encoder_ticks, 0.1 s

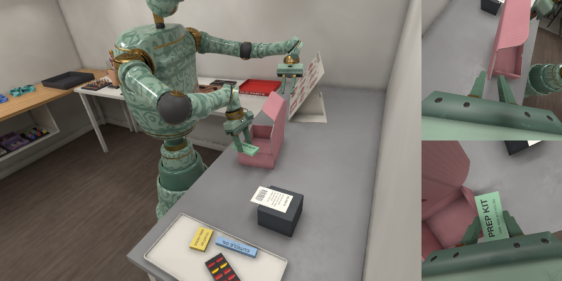R joints 86 36 -103 117 87 -98 135, 437 -153 125, 26 -11 -96, -33 -95 2, 49. L joints 69 39 -56 79 129 -96 -30, 552 167 228, -2 -62 -78, -100 1 1, 27. Torso joints 347. Base. Camera 691 -937 671, -39 76 -52, 92 38 -13
3022,2462,874,3375,3040,934,3584,49,2835,2495,1407,2943,3513,951,1707,27,347,0,0,2048

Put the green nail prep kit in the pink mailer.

3010,2344,902,3277,3042,962,3441,46,2835,2495,1407,2943,3513,951,1706,27,346,0,0,2048
